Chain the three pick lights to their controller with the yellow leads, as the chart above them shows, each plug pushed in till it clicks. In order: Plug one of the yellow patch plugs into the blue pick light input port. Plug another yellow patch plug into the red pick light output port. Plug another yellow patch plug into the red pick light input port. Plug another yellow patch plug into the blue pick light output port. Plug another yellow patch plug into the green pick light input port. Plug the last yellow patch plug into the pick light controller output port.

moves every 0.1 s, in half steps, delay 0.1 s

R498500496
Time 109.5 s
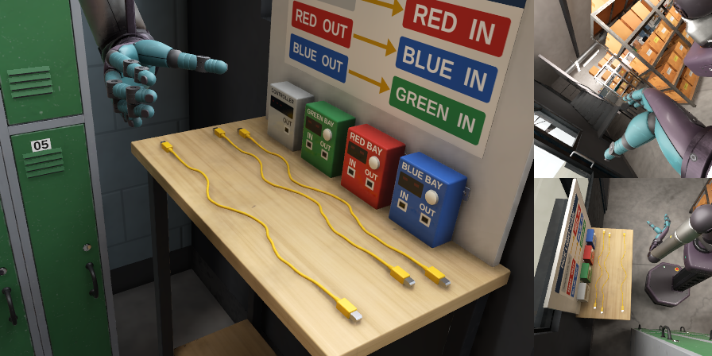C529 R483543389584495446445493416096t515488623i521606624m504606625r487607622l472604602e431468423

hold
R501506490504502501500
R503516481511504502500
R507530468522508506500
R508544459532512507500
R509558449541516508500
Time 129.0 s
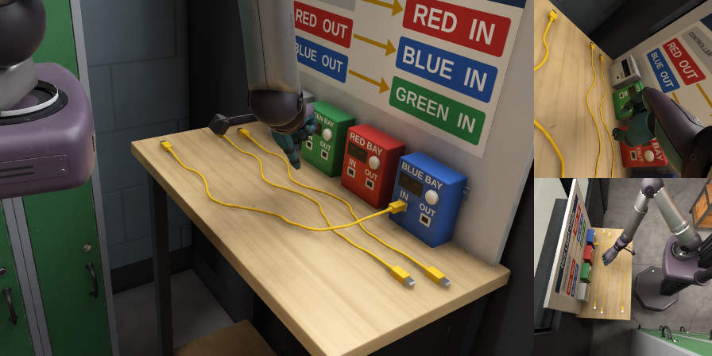C529 R520605472531592525498475597018t515524625i515570626m506544574r490540566l479539560e497482403

R429498544506536532500
R429498544506536532500
R430500542506536532500
R429500544506536532500
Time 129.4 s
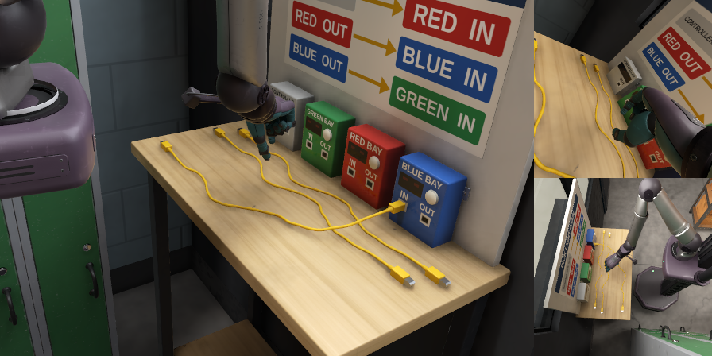C529 R508605480518596523523473594018t515524625i515570626m506544574r490540566l479539560e496480410

R429502544506536532500
R429502544506536532500
R427502545506536532500
R425504545506536532500
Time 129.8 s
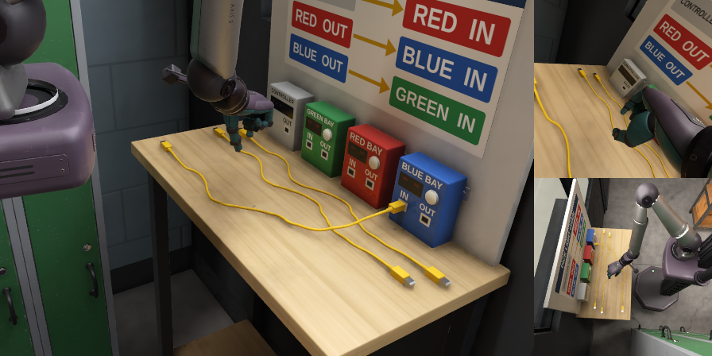C529 R496606487505597524547477585018t515524625i515570626m506544574r490540566l479539560e494480420

R422506545506536532500
R420508547506536532500
R416510549506536532500
R412510553508536534500
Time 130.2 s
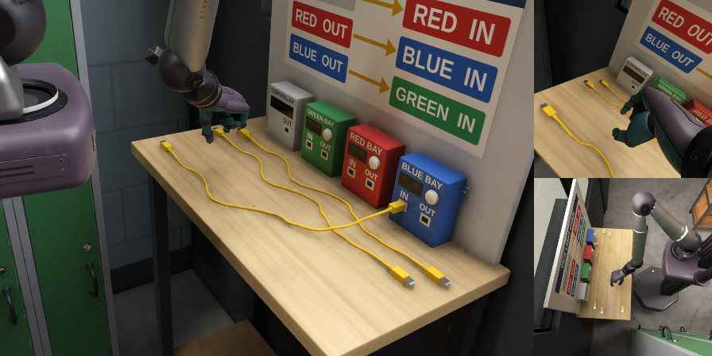C529 R483607496492596528567485572018t515524625i515570626m506544574r490540566l479539560e491481430

R405514558506534532500
R400518561506532532500
R401524559504526522500
R412526553502518515500
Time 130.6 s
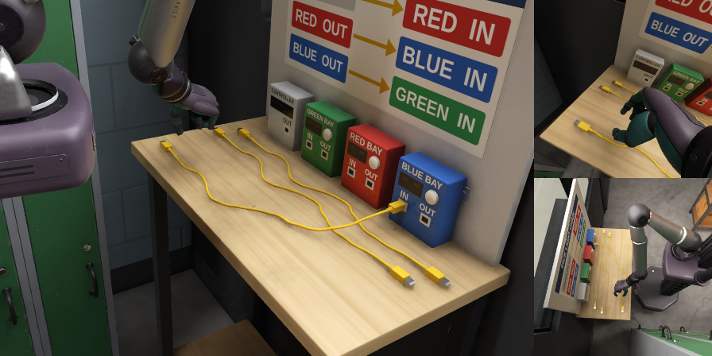C529 R469609505481592533580495559018t515524625i515570626m506544574r490540566l479539560e489486443

R430530539
R451530528e491548549
R471524514e497536530
hold
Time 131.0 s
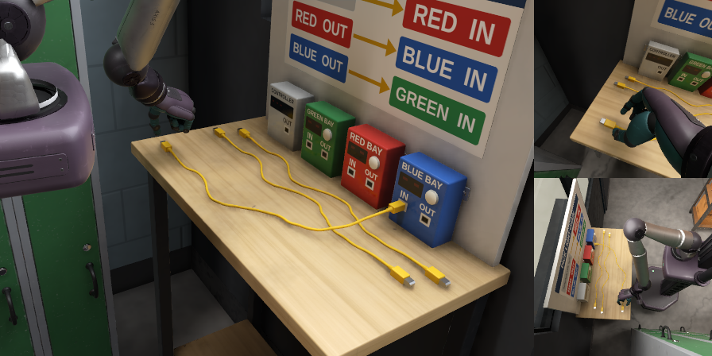C529 R455615513478591536585500553018t515524625i515570626m506544574r490540566l479539560e485494454

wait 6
R500498497
hold
hold
R500506503
R500518508
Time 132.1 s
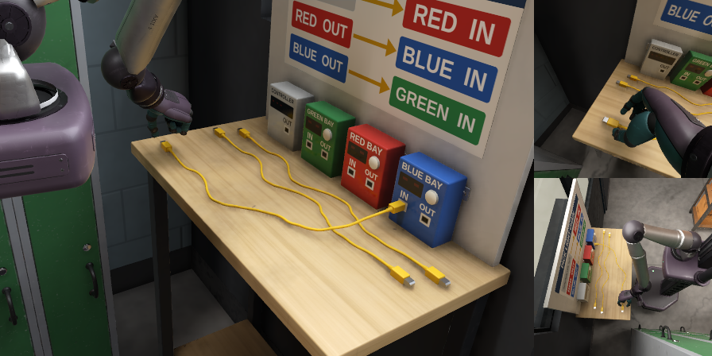C529 R454616514478591536585500553018t515524625i515570626m506544574r490540566l479539560e485496456

R501530514
R501536514t500503500i500498500
R499534510t500501500
R497532506t500506500i500494500
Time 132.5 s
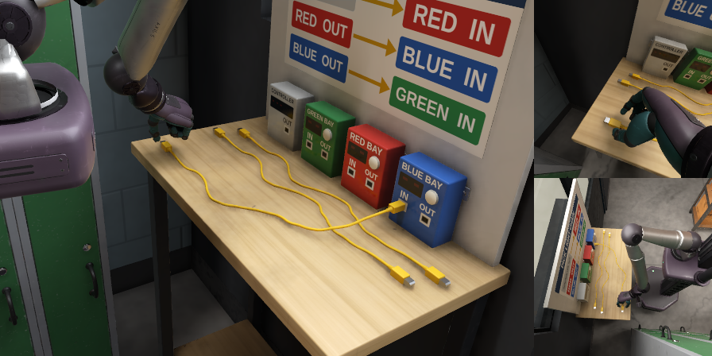C529 R455620516478591536585500553017t515525625i515570626m506544574r490540566l479539560e485500458

R499524501t500506500
R500520500t500506500i500494500
Rt500506500i501494500
Rt500505500i501494500
